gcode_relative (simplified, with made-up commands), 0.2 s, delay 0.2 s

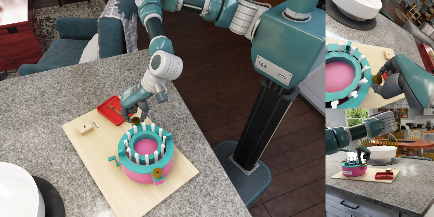R 550 -162 108, 2 6 -100, 82 -57 -2, 10, tips 14 29 124, 16 65 125, 6 43 66, -10 40 59, -21 40 53. Base. Camera 785 282 721, -41 -52 -75, -78 62 -1

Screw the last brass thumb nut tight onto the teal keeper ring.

G91 G1 X0.3 Y-0.2 Z0.1 A-0.1 B0.3 C-8.3 S0.0
M100 (thumb) -0.1 -1.2 0.5
M100 (index) -0.3 2.5 0.5
M100 (middle) 0.0 1.0 -1.0
